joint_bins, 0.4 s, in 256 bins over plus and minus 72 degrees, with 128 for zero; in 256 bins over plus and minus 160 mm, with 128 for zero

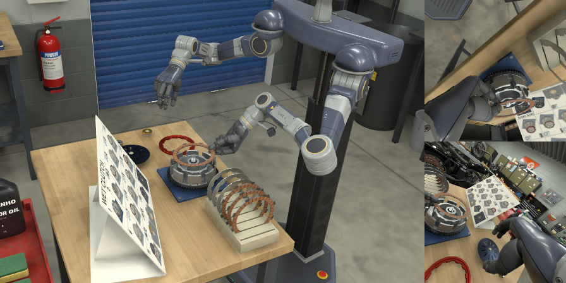R joints 70 66 -72 110 73 -59 -2, 512 -206 186, 26 17 -95, 79 52 31, 60, tips 15 10 125, 24 84 125, 6 84 126, -10 40 66, -22 39 59. L joints 26 65 -103 119 14 -84 -86, 469 19 111, 99 -15 -9, 11 12 99, 0, tips 15 -41 124, 17 -53 125, 6 -45 63, -10 -43 56, -22 -42 51. Torso joints 630. Base. Camera 1232 1084 950, -49 -69 -53, -83 55 5

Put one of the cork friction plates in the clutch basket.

128 128 128 128 128 128 128 159 128 128 128 128 128 128 128 128 128 128 128 128 128 128 128 130 126 126 126 128 133 128 0 128 128 128 128 128 128 128 128 128 128 128 128 128 128 128 128 128 128 128
